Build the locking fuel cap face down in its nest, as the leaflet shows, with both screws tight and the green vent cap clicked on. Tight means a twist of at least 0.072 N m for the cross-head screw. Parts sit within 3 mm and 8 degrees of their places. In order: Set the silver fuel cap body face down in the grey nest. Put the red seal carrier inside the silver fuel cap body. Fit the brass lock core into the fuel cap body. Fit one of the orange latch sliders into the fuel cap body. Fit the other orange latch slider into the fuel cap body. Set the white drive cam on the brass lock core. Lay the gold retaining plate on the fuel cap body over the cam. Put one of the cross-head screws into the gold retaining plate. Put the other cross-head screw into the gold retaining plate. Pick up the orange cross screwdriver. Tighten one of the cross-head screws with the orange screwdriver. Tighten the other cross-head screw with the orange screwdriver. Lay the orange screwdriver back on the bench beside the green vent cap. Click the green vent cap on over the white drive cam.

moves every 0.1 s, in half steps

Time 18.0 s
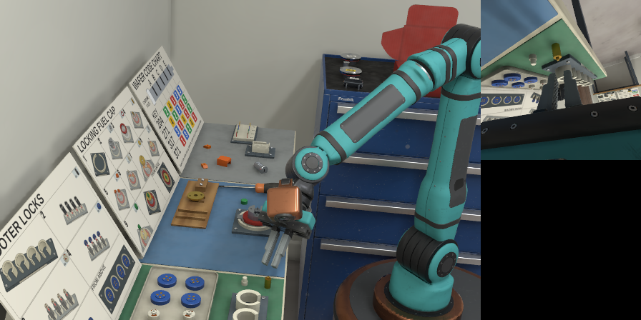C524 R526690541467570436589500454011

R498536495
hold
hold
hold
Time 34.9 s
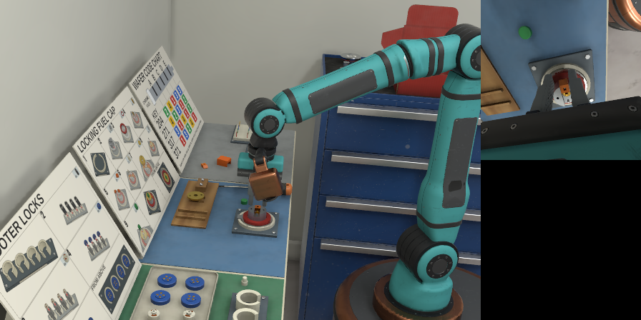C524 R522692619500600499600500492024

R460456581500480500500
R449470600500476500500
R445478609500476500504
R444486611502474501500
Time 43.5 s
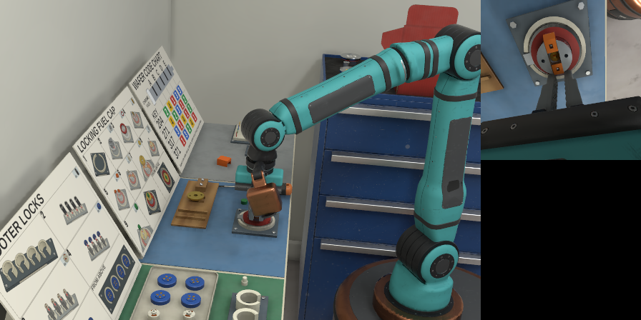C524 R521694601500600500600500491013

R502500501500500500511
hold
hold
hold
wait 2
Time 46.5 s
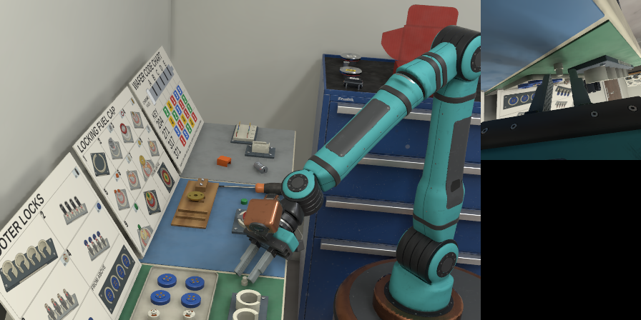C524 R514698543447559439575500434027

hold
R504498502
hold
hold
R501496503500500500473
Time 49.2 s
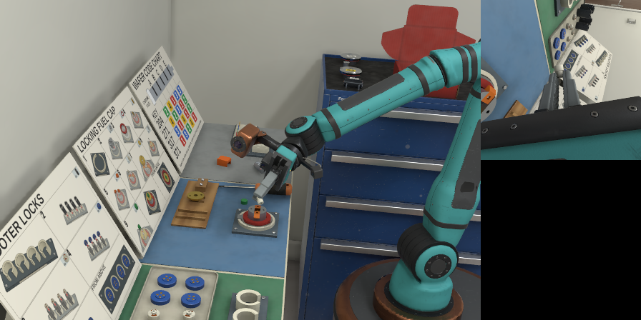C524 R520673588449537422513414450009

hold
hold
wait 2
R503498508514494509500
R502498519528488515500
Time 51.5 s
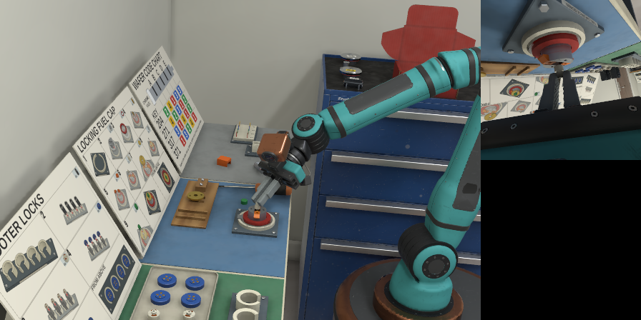C524 R521687608443559443571500430009

R502506501
R503506499
hold
R503502499
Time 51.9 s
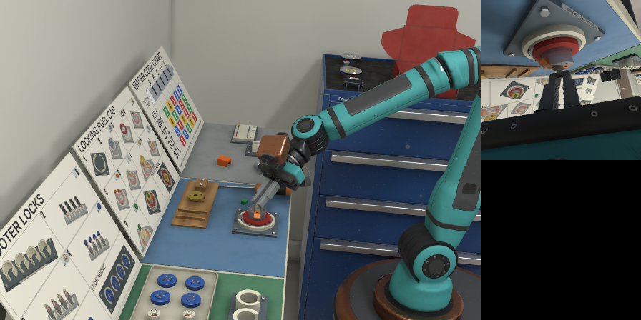C524 R521688608443559443571500430009

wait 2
R502498501
hold
R502504501
R502508501
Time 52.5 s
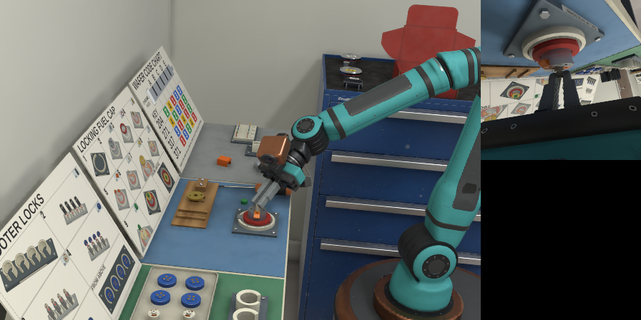C524 R521688608444559443571500430009

R502510501
R502504501
hold
hold
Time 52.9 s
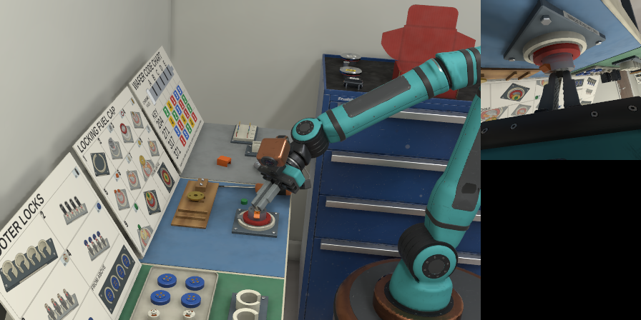C524 R521690608443559443571500430009

R502498501500500500511
hold
hold
hold
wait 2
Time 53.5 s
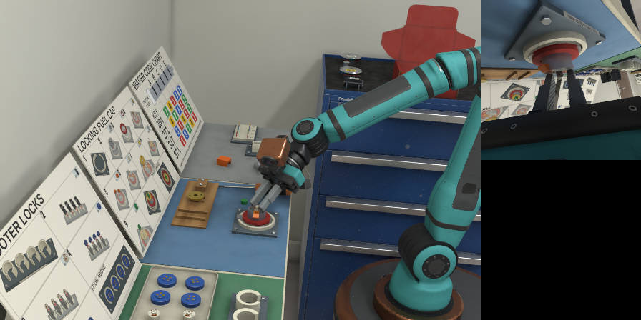C524 R521690608443559443571500429020

R496478505
R485458513500498500500
R458448533500494500500
R433456555500490500500
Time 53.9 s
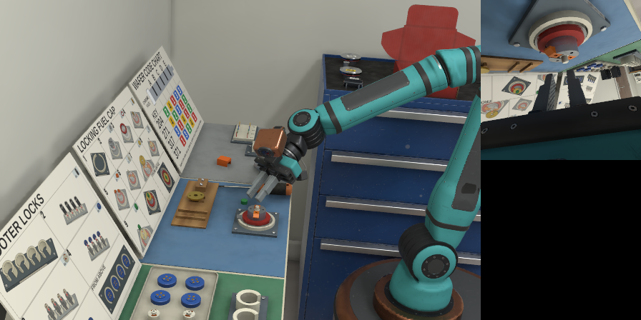C524 R517684611445559442572500431020

R413474570500488500500
R407486576499486502540
R407494578499486502540
R407500578499488502536
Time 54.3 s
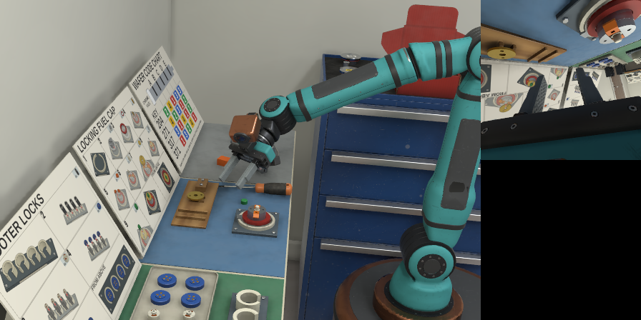C524 R503682622449559438577500436047

R407508576499488502500
R412516571500490500500
R425522562500490500500
R442524548
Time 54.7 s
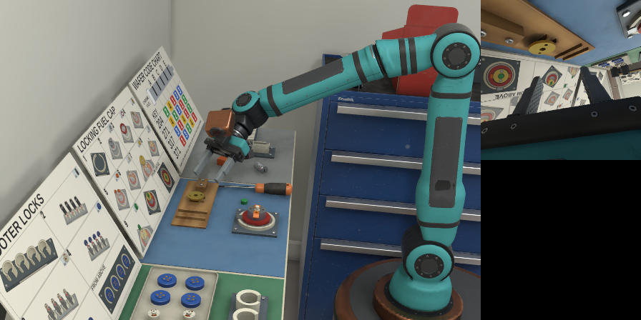C524 R488684635453559434581499442060

R466516531501496503500
R485508513
hold
hold
hold
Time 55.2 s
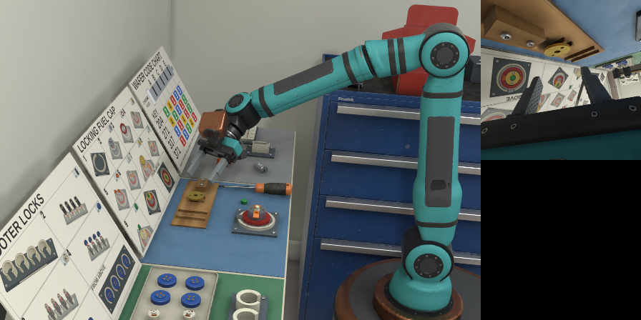C524 R483687638454559434582500443061

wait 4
R502496496
hold
hold
hold
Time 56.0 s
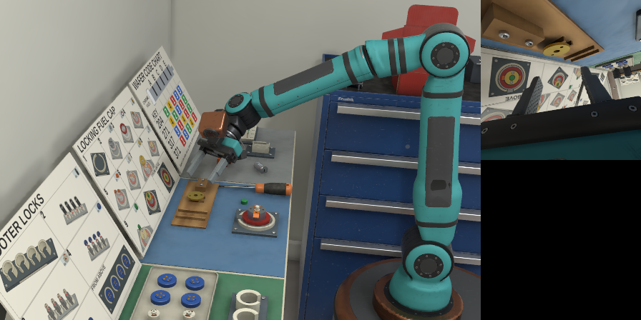C524 R483686638454559434582500443061

hold
R494520489
R488540479
R485558475
R491554482
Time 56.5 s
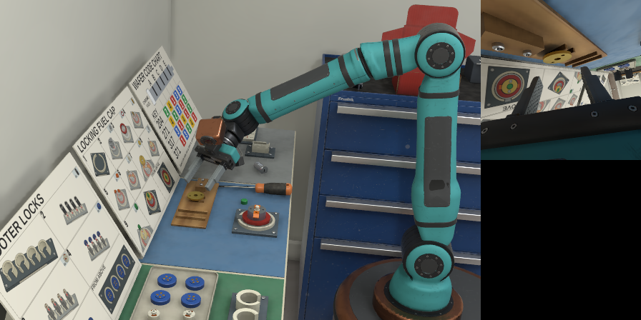C524 R482692635454559434582500443061

R497538492
hold
hold
hold
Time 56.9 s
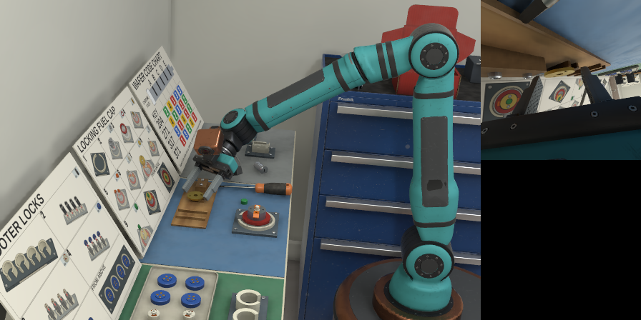C524 R481697634454559434582500443061

R501496498500500500472
hold
hold
hold
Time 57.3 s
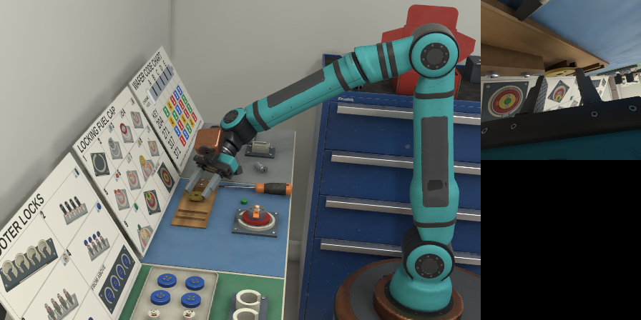C524 R481697634454559433582500443045

hold
hold
R512472492500502500500
R525448485500506500500
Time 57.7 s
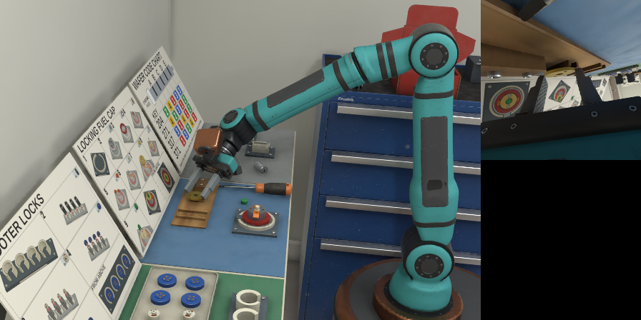C524 R481697634454559434582500443044

R550430468500512500500
R573430452500518500500
R592444439500522500500
R602458433500524500500
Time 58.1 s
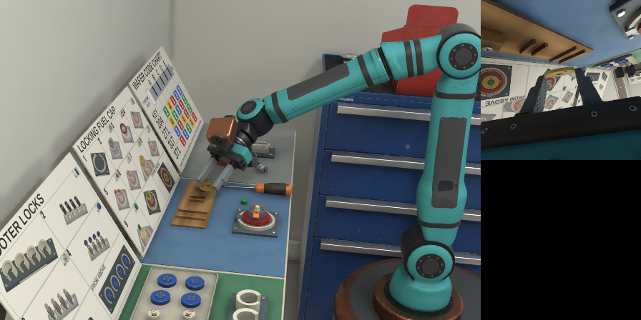C524 R491686627448559438577500436044

R607476431500524500500
R608488429499524502500
R604502432499524502500
R597510437500522500500
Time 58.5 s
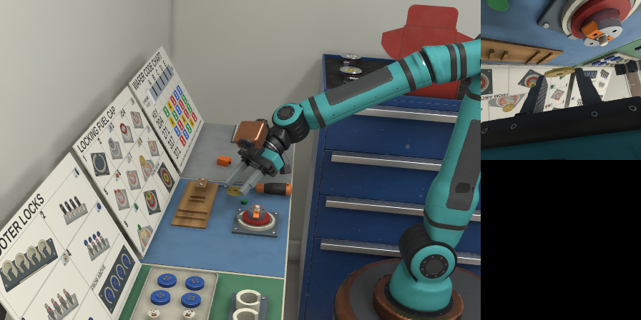C524 R507683617440559445568500426044

R580516451500516500500
R559518463500512500500
R536514479
hold
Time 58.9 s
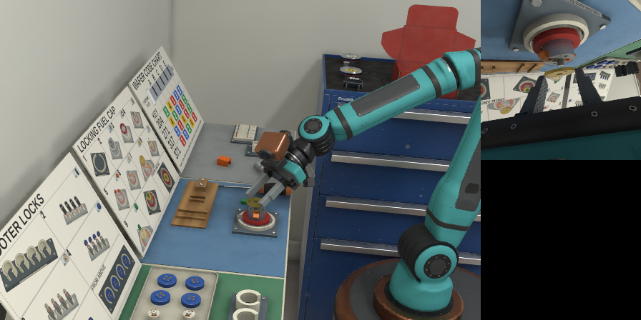C524 R520686608435558452560500420044

hold
hold
hold
R502500501
R502504501
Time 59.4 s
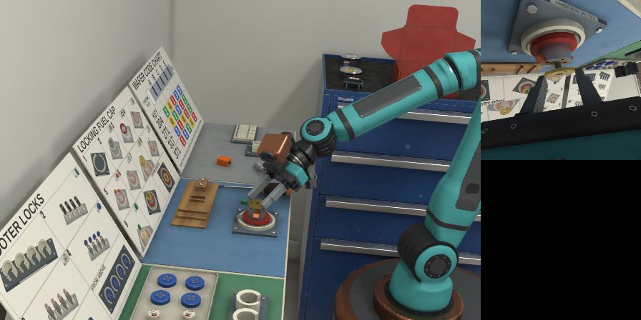C524 R521686608435559452560500420044

R502508501
R502510501
hold
hold
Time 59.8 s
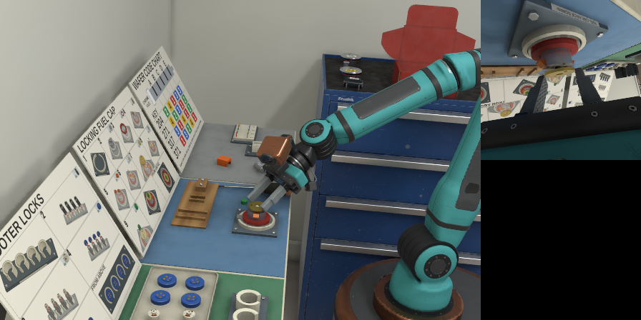C524 R521688608435558452560500420044

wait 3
R500498500
R500502500
R500508500
hold
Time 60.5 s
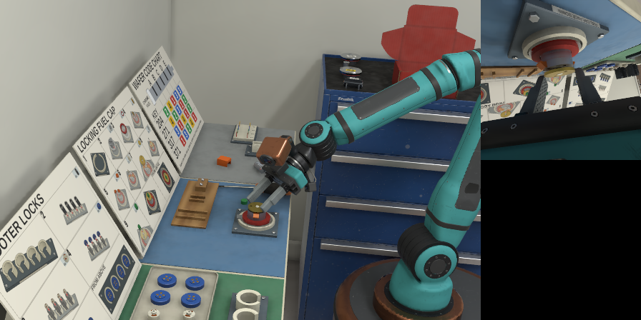C524 R520689608435559452560500420044

hold
hold
hold
R502498501500500500513
hold
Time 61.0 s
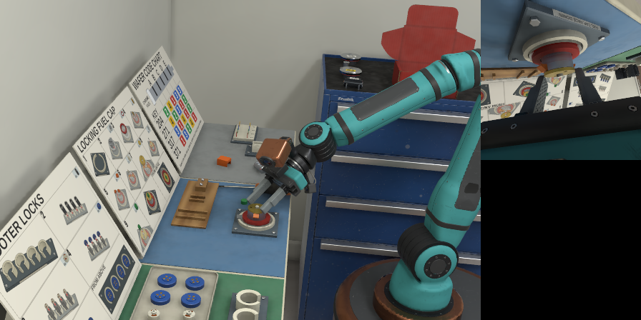C524 R520690608435559452560500420044

hold
hold
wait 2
R498478504503498497500
R490460511506494492500
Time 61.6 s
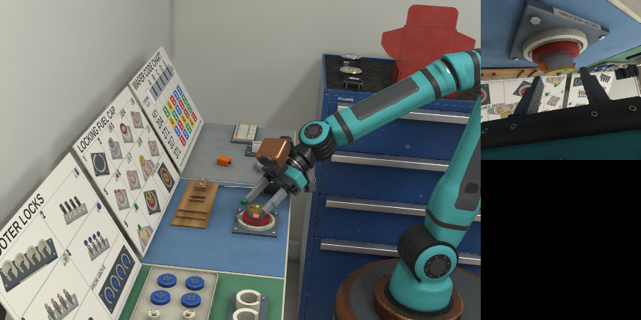C524 R520688608436559452560500420057

R473450529515486483500
R455458550524478472500
R437472570532470464500
R429484582538466460460
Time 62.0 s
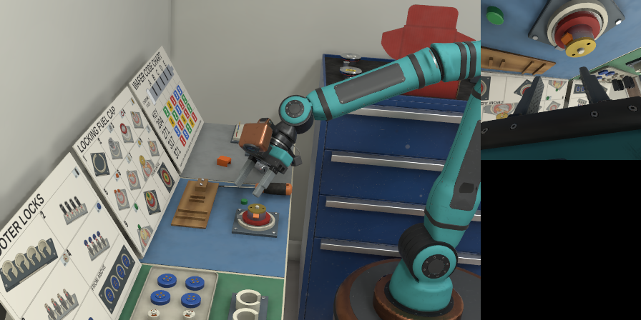C524 R512682616452575454570501429057

R424492588543464460500
R423496590546464462500
R422502592550464464500
R421508594551464466500
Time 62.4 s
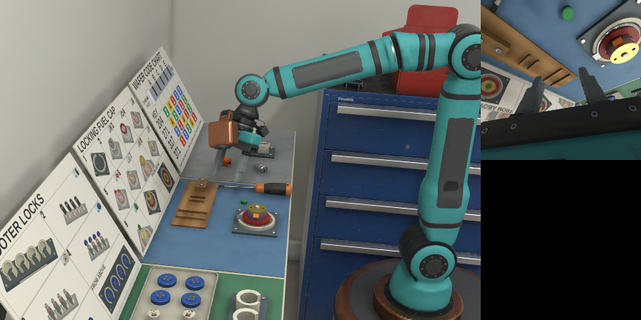C524 R501681630476591466582501443055

R422514592552464469500
R426518589550466473500
R436522576542472480500
R450524561534478485500
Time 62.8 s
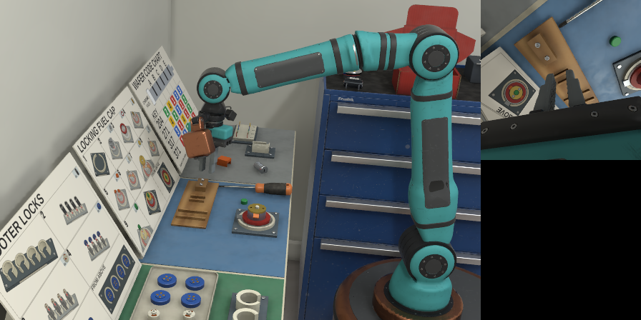C524 R487685646497600493593500462017

R471518535519486491500
hold
hold
R502496501502500501500
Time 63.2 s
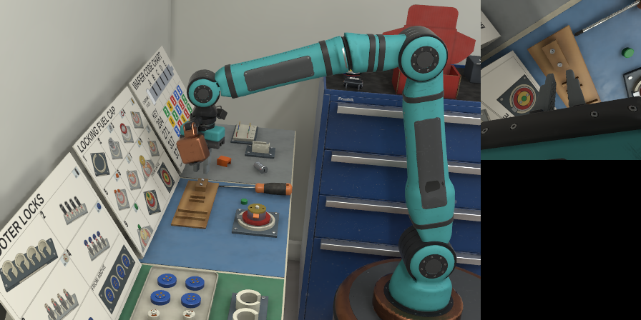C524 R484687649500600499594500466017

hold
R500498500
R501502498
R501522498
R503542499
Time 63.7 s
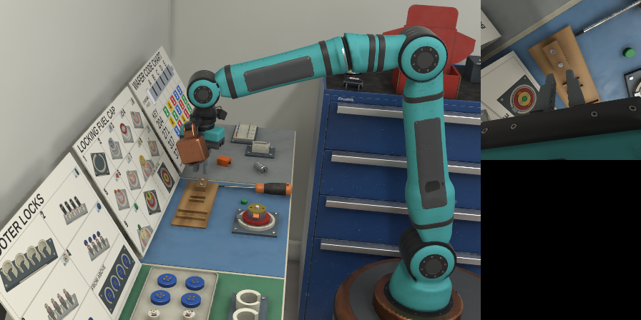C524 R484687649500600500594500466017

R502556501
R502554501
R502536501
hold
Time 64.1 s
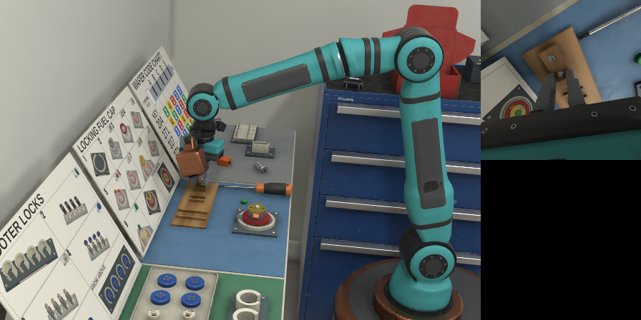C524 R484697650500600500594500466017

hold
hold
R501498498500500500482
hold
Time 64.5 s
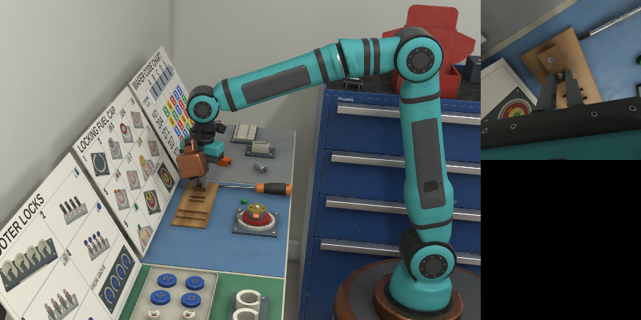C524 R484697650500600500594500466015

hold
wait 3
R503486499
R503476499
R503464499
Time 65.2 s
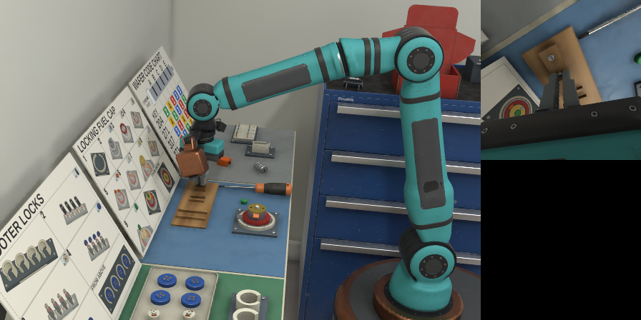C524 R484695649500600500594500466008

R503460497
R514454484500512500500
R529448467500524500500
R550448439500544500500
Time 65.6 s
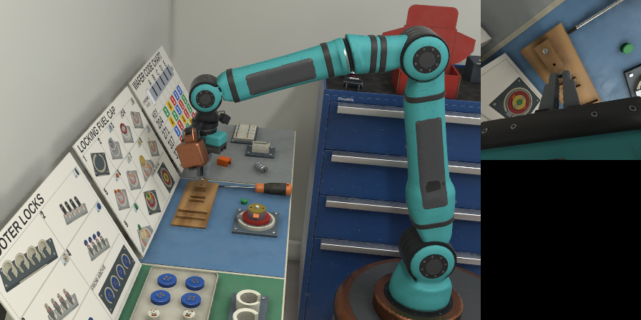C524 R486688646500600500591500458008

R567452418500556500500
R578466404500564500500
R583476397500568500500
R586490396498568499500
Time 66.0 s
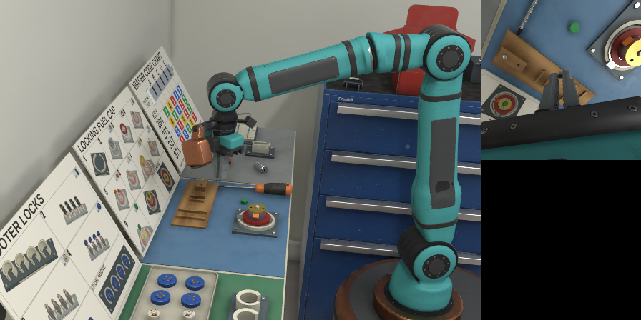C524 R499683630500600501569501428008

R586498396498568499500
R580508403498562499500
R574516413500556500500
R560520428499544502500
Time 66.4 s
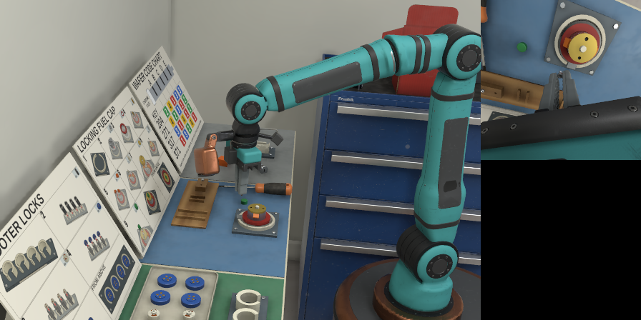C524 R511684616500600501543501410008

R545522446497532501500
R528514469498520499500
hold
hold
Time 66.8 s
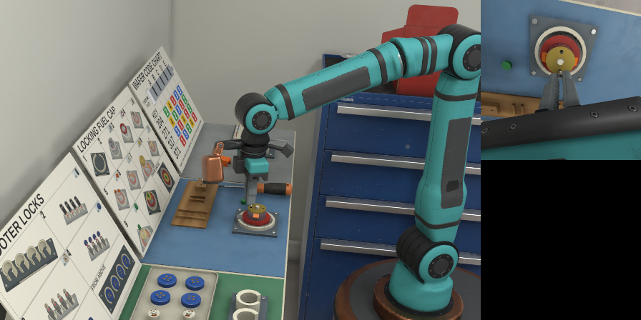C524 R517687609500600500528500404008

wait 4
R501498503
hold
hold
hold
R502502501499500502500
R502506501
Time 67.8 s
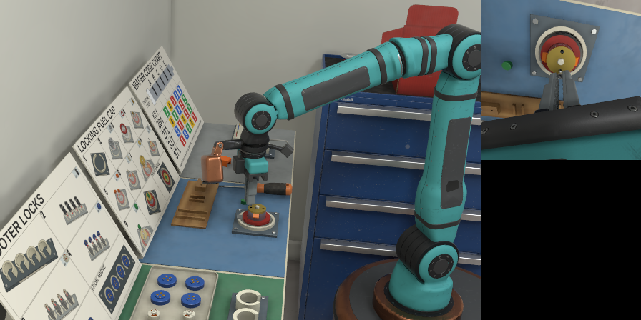C524 R517687609500600500528500404008

R504508502
R502510501
hold
hold
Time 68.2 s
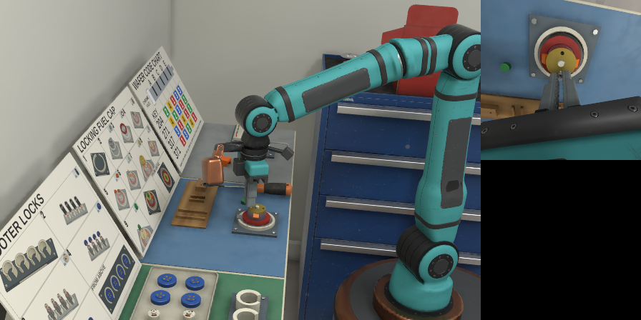C524 R517689609500600500528500404008

hold
hold
R503498503
R503500503499500502500
R503502503
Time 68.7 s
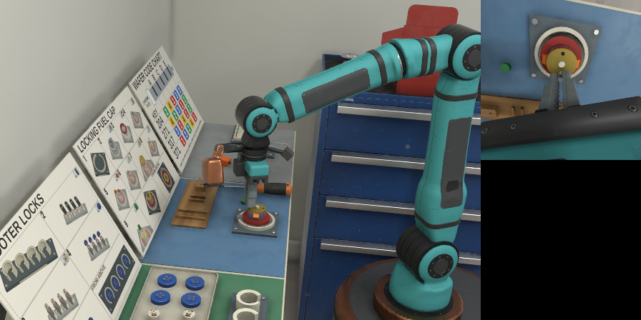C524 R517689609499600500528500404008

R501504503
hold
R500502500
hold
hold
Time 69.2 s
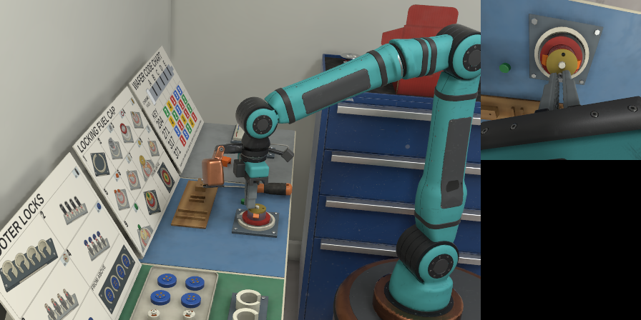C524 R517690609499600500528500404008

R502500501500500500510
R502500501500500500509
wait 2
R502496501
hold
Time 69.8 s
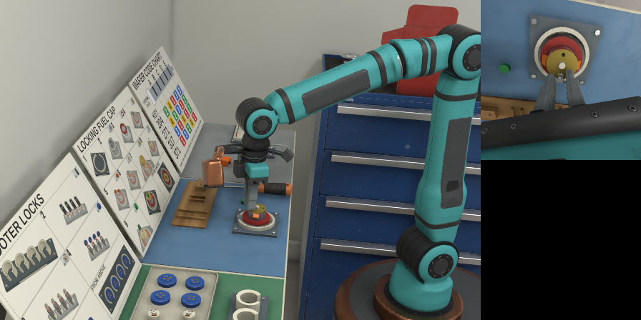C524 R517690609499600500528500404017

hold
R494480513500496500500
R486466526500494500500
R467458553500488500500
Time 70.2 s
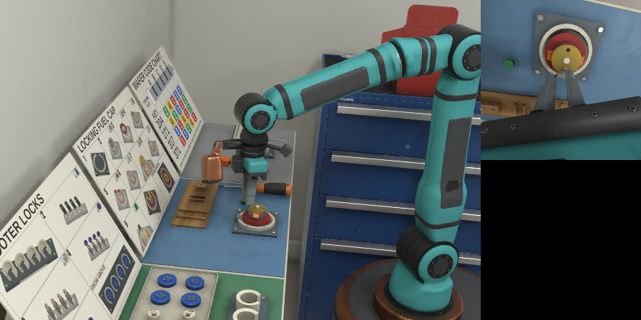C524 R515687612499600499530500405017

R455464574500482500500
R442474592500478500500
R440482600500478500500
R438488601502478501500
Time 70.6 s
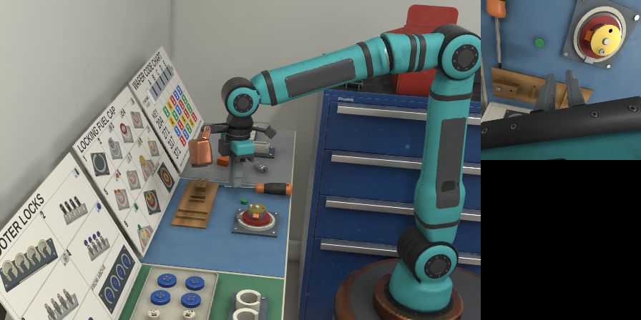C524 R506683627500600499542499409017

R438494601502478501500
R438500601502478501500
R438504601502478501500
R439510598502480501500
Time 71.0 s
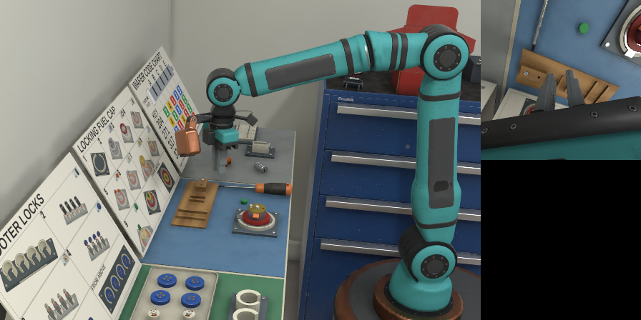C524 R495683644500600499553499415017

R444514593503480499500
R452518579503484499500
R464518563502488501500
R478512538
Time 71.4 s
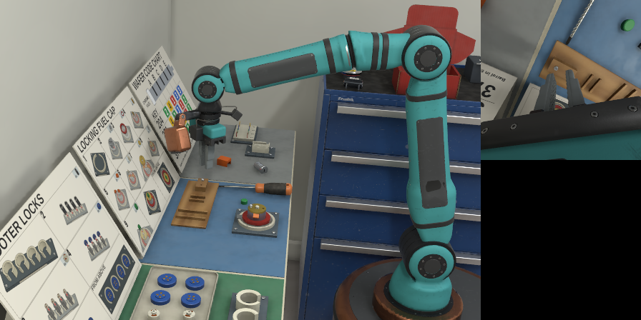C524 R486686657500600500561500420017

hold
hold
hold
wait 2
R503498499500498500500
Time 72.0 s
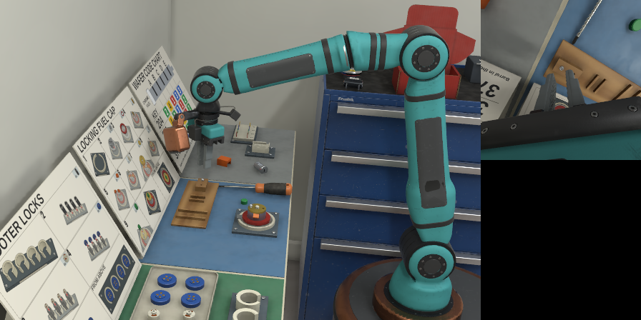C524 R486687658500600500561500421017

R502498496
hold
hold
hold
hold
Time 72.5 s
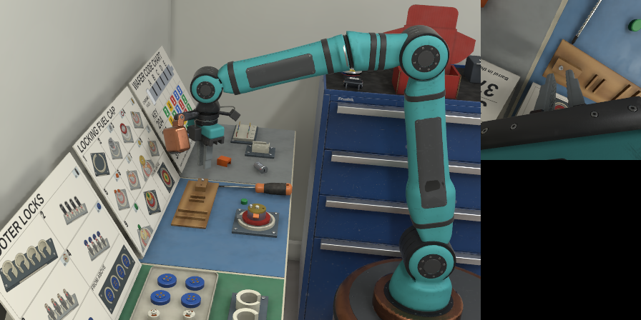C524 R486687658500600500562500421017

R502522501
R502544501
R502558501
R500552500
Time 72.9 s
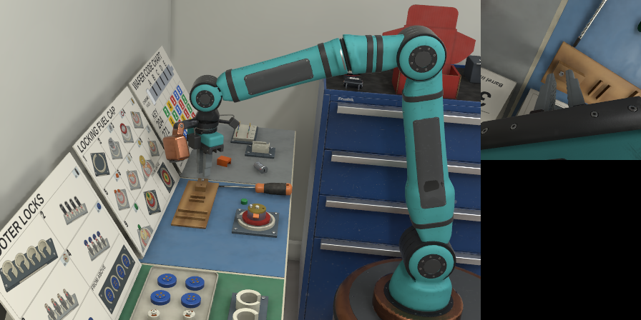C524 R485693658500600500562500421017

R503534499
hold
hold
hold
R503498499500502500483
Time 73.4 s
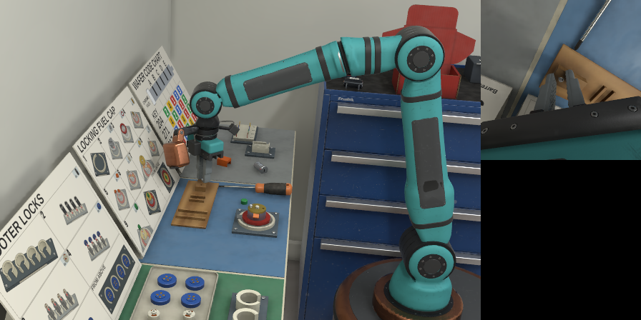C524 R486697658500600500562500421017

hold
hold
hold
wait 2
R500486500
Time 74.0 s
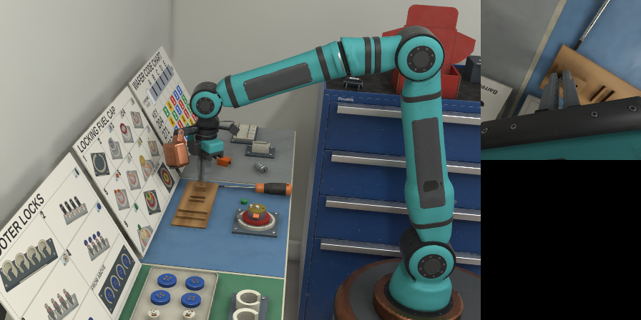C524 R486697658500600500561500421008

R500476500
R500464500
R504460495
R517454483500504500500
